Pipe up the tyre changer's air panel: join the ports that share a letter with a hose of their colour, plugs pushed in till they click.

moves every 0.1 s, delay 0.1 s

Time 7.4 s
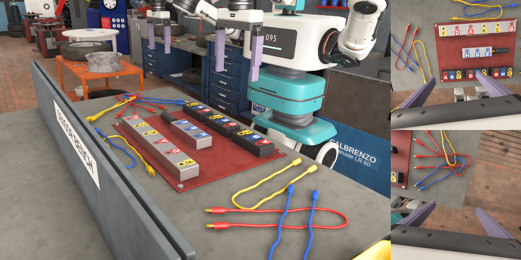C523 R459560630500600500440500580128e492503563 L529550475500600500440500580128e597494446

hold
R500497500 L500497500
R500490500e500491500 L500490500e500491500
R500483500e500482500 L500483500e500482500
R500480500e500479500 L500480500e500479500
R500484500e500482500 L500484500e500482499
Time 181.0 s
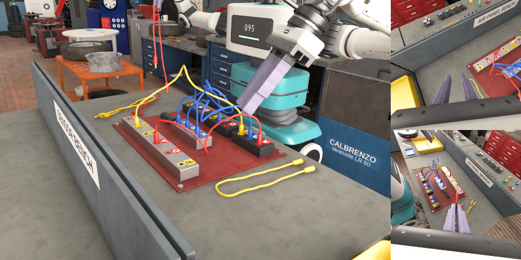C523 R462512587494577436400500509005e494524659 L524548403444583492486500599030e630522420

hold
hold
hold
R494500493
R487500484499499500500
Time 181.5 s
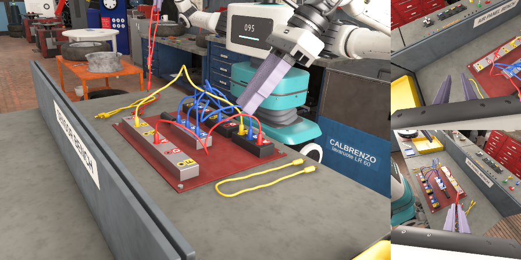C523 R462512587494577436400500509005e494524659 L524548403444583492486500599030e630522420

R477501471500498500500
R469501460500497500500
R464502453500497500500
R461502451499498500500
R461501451499498501500
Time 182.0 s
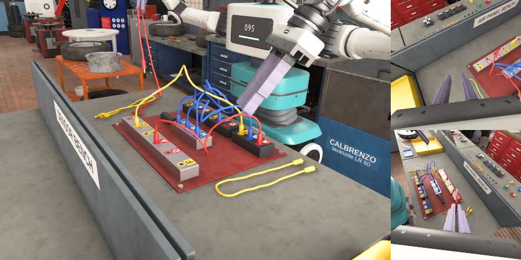C523 R444513565498577436400501504005e477518646 L524548403444583492486500599030e630522420

R461501451499497501500e472487462
R460502451499497501500e475487460
R461501451499498501500e477488456
R464501450499498501500e479488452
R468501450499498501500e483488450
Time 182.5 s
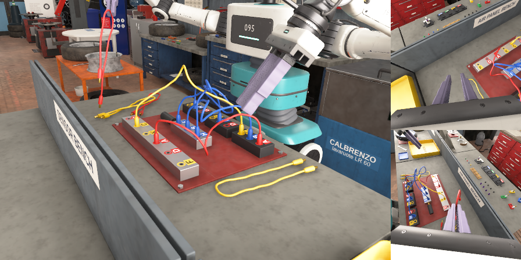C523 R424514538503577436400501497005e463511621 L524548403444583492486500599030e630522420

R477502450499498501500e487490452
R488503449500498502500e492492457
R501503448e495494464
R512503448499499501500e497497470
R522504448e498499475
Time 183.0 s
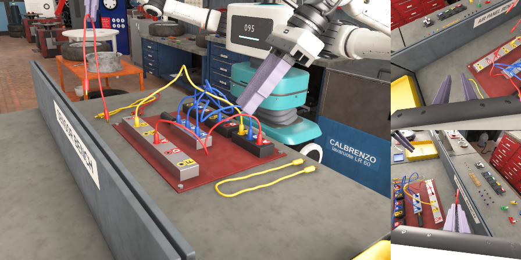C523 R420516509504577436400500494005e459507598 L524548403444583492486500599030e630523420

R529505447499499500500e499500476
R533506447e500499474
R533506447499499500500e501499470
R533506447499499500500e503499468
R533506447499499500500e506495466
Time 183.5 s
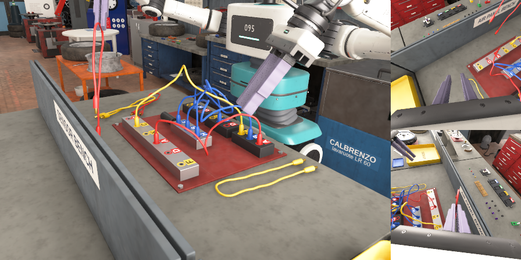C523 R437520480505577436400500492005e460506583 L524548403444583492486500599030e630522420

R533506447500499500500
R533505447499499500500
R533506447499499500500
R532506448
R530508451500499500500
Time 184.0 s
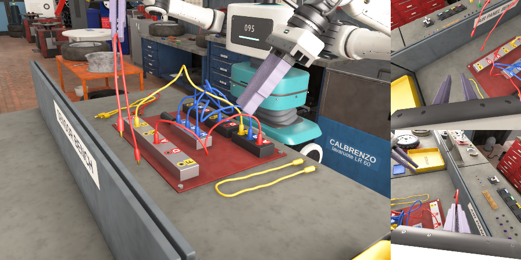C523 R455524451507577436401500490005e468504560 L524548403444583492486500599030e630523420

R527511456
R519517468502499501500e521500470
R511525480504500501500e515502479
R502533495505500501500
R494541507507500501500
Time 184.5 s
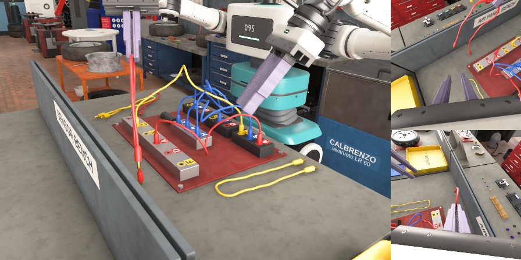C523 R464535436507581441401500489005e477506545 L524548403444583492486500599030e630522420

R485548519509500501500
R482553526510499501500
R481555529511499501500
R481555529511500501500e490517510
R482556527511500501500
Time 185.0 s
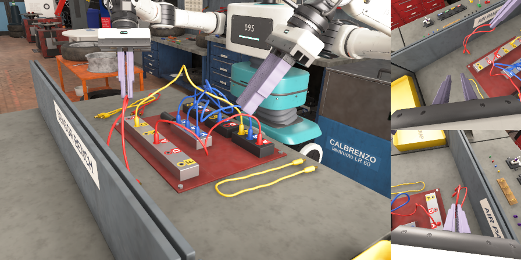C523 R456561448506589455401500488005e471516549 L524548403444583492486500599030e630522420

R483557526512500501500
R484558525512500502500
R484556524511500502500
R484551522509500501500
R486544520507500501500e501515499
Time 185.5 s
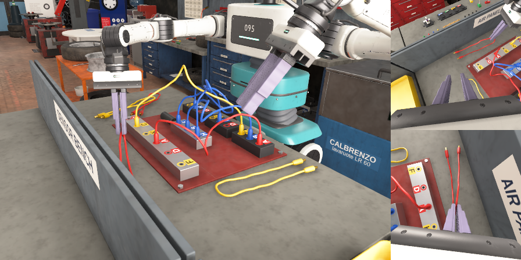C523 R447592462504597475401500488005e470527550 L524548403444583492486500599030e630523420

R488534519505501501500
R489525517
R492517512
R495510507
R498504503
